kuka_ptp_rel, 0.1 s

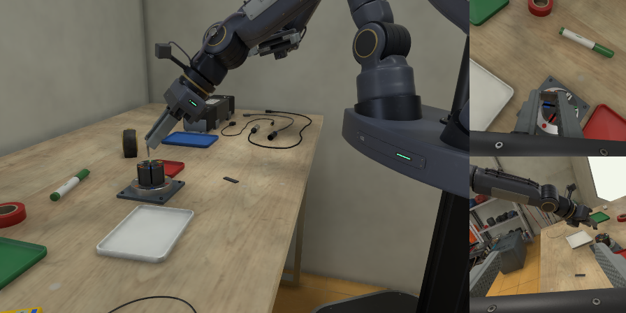R joints 77 14 15 121 56 90 47, 325 -310 281, 57 82 -7, 77 -56 -30, 110. L joints -43 68 -27 72 -31 19 -120, 663 -66 121, 64 -5 -77, 0 -100 7, 19. Torso joints 538. Camera 712 614 319, -28 -90 -33, -95 30 1

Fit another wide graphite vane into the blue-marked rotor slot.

L: PTP_REL {A1 -0.57, A2 1.01, A3 -0.70, A4 0.07, A5 -0.57, A6 -0.69, A7 0.29}
L: GRIP(13.5)
